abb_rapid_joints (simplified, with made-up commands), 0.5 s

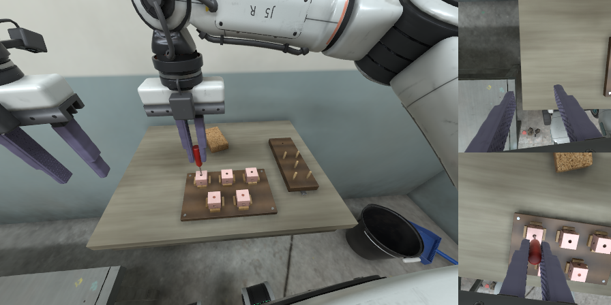R joints 112 12 -89 89 -68 96 -94, 412 2 115, 0 0 -100, -13 -99 0, 16. L joints 114 50 -85 110 113 -106 63, 389 218 138, 0 0 -100, 0 -100 0, 57. Torso joints 195. Base. Head -12 44. Camera 150 -17 368, 70 -15 -69, -21 -98 0
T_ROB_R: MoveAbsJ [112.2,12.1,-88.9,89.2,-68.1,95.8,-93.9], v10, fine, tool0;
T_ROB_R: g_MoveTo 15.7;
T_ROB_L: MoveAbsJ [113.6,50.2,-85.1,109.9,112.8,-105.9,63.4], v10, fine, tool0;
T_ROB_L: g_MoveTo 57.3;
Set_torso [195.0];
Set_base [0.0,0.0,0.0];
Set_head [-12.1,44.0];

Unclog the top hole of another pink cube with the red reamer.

T_ROB_R: MoveAbsJ [115.0,18.3,-86.4,105.8,-63.9,94.1,-83.2], v150, fine, tool0;
T_ROB_R: g_MoveTo 0.0;
T_ROB_L: MoveAbsJ [113.4,50.3,-85.1,110.1,112.7,-105.8,63.4], v10, fine, tool0;
Set_torso [196.4];
Set_base [-0.2,0.0,0.0];
